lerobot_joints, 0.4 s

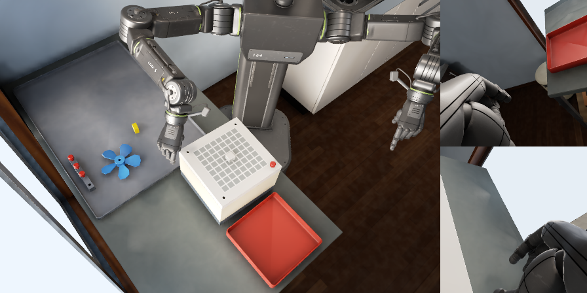R joints 121 61 -117 104 72 -66 62, 570 -311 199, 2 0 -100, 97 -24 2, 21, tips 13 16 104, 13 63 105, 6 37 62, -8 34 55, -18 32 50. L joints 144 70 -124 107 99 -67 20, 502 321 290, 0 0 -100, -97 26 0, 61, tips 13 11 103, 13 -89 104, 5 -36 63, -8 -33 56, -18 -33 50. Torso joints 625. Base. Camera 1111 -197 1138, -53 1 -85, -5 100 5
{"right_j1.pos": 121.0, "right_j2.pos": 60.5, "right_j3.pos": -117.0, "right_j4.pos": 104.1, "right_j5.pos": 71.7, "right_j6.pos": -65.8, "right_j7.pos": 61.9, "right_grip.pos": 26, "right_thumb_x.pos": 12.6, "right_thumb_y.pos": 16.4, "right_thumb_z.pos": 104.0, "right_index_x.pos": 12.9, "right_index_y.pos": 62.9, "right_index_z.pos": 105.5, "right_middle_x.pos": 5.5, "right_middle_y.pos": 36.9, "right_middle_z.pos": 62.0, "right_ring_x.pos": -8.2, "right_ring_y.pos": 33.9, "right_ring_z.pos": 55.5, "right_little_x.pos": -18.0, "right_little_y.pos": 32.5, "right_little_z.pos": 49.7, "left_j1.pos": 143.9, "left_j2.pos": 70.2, "left_j3.pos": -124.3, "left_j4.pos": 106.8, "left_j5.pos": 98.7, "left_j6.pos": -66.5, "left_j7.pos": 19.7, "left_grip.pos": 75, "left_thumb_x.pos": 12.7, "left_thumb_y.pos": 10.6, "left_thumb_z.pos": 103.2, "left_index_x.pos": 13.1, "left_index_y.pos": -88.9, "left_index_z.pos": 103.9, "left_middle_x.pos": 4.8, "left_middle_y.pos": -36.4, "left_middle_z.pos": 62.8, "left_ring_x.pos": -8.5, "left_ring_y.pos": -33.4, "left_ring_z.pos": 55.6, "left_little_x.pos": -17.7, "left_little_y.pos": -33.2, "left_little_z.pos": 50.2, "t1.pos": 625.3, "forward.pos": 0.0, "left.pos": 0.0, "turn_left.pos": 0.0}

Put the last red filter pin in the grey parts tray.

{"right_j1.pos": 118.5, "right_j2.pos": 47.6, "right_j3.pos": -112.4, "right_j4.pos": 106.7, "right_j5.pos": 73.9, "right_j6.pos": -65.5, "right_j7.pos": 65.8, "right_grip.pos": 26, "right_thumb_x.pos": 12.8, "right_thumb_y.pos": 17.2, "right_thumb_z.pos": 104.0, "right_index_x.pos": 12.9, "right_index_y.pos": 62.9, "right_index_z.pos": 105.4, "right_middle_x.pos": 5.6, "right_middle_y.pos": 36.4, "right_middle_z.pos": 61.8, "right_ring_x.pos": -8.3, "right_ring_y.pos": 33.8, "right_ring_z.pos": 55.3, "right_little_x.pos": -17.8, "right_little_y.pos": 32.5, "right_little_z.pos": 49.8, "left_j1.pos": 143.9, "left_j2.pos": 70.3, "left_j3.pos": -124.3, "left_j4.pos": 106.7, "left_j5.pos": 98.7, "left_j6.pos": -66.6, "left_j7.pos": 19.7, "left_grip.pos": 75, "left_thumb_x.pos": 12.6, "left_thumb_y.pos": 10.3, "left_thumb_z.pos": 103.3, "left_index_x.pos": 13.2, "left_index_y.pos": -89.1, "left_index_z.pos": 104.2, "left_middle_x.pos": 4.8, "left_middle_y.pos": -36.4, "left_middle_z.pos": 62.7, "left_ring_x.pos": -8.5, "left_ring_y.pos": -33.5, "left_ring_z.pos": 55.3, "left_little_x.pos": -18.1, "left_little_y.pos": -32.8, "left_little_z.pos": 50.9, "t1.pos": 624.9, "forward.pos": 0.0, "left.pos": -0.1, "turn_left.pos": 0.0}
